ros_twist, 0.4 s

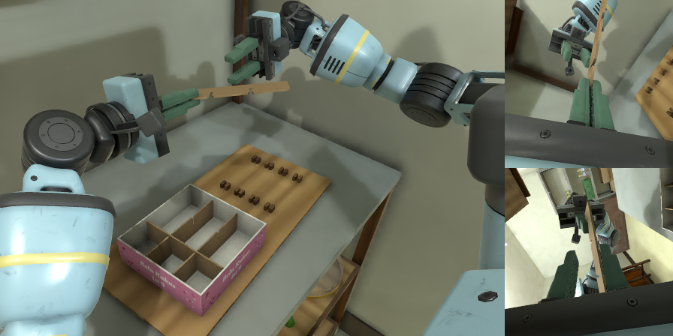R 574 -60 318, -22 97 -14, -5 -16 -99, 28. L 556 49 302, 14 -99 -4, -23 1 -97, 2. Base. Camera 140 345 559, 54 -58 -61, -70 -71 6

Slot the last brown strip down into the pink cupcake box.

right_twist: {linear: {x: -0.037, y: 0.037, z: -0.038}, angular: {x: 0.34, y: 0.38, z: -0.07}}
right_gripper: {position: 0.028}
left_twist: {linear: {x: 0.000, y: 0.000, z: 0.000}, angular: {x: 0.00, y: 0.00, z: 0.00}}
left_gripper: {position: 0.000}
cmd_vel: {linear: {x: 0.000, y: 0.000}, angular: {z: 0.000}}
